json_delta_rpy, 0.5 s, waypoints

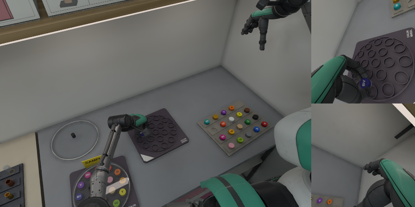R 570 -132 424, 0 0 -100, 100 0 0, 96, tips 15 -12 123, 21 106 124, 4 106 125, -13 107 122, -28 104 102. L 516 335 58, 0 0 -100, -75 67 1, 18, tips 15 -31 124, 24 -64 125, 6 -65 125, -10 -43 56, -22 -42 51. Base. Camera -14 377 821, 66 -14 -73, -24 -97 -3

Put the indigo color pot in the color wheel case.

{"right": {"position": {"x": 0.0, "y": -0.3, "z": 0.0}}, "left": {"position": {"x": 1.5, "y": 11.7, "z": -7.2}, "rotation": {"roll": 0.3, "pitch": -0.1, "yaw": -0.2}, "grip": 0.03, "thumb": {"thumb_x": 1.0, "thumb_y": -15.7, "thumb_z": -4.9}, "index": {"index_x": -1.1, "index_y": 7.0, "index_z": -2.0}, "middle": {"middle_x": 0.0, "middle_y": 7.2, "middle_z": -3.0}, "ring": {"ring_x": -0.1, "ring_y": -0.3, "ring_z": -0.2}, "little": {"little_x": 0.8, "little_y": 0.9, "little_z": 0.7}}}
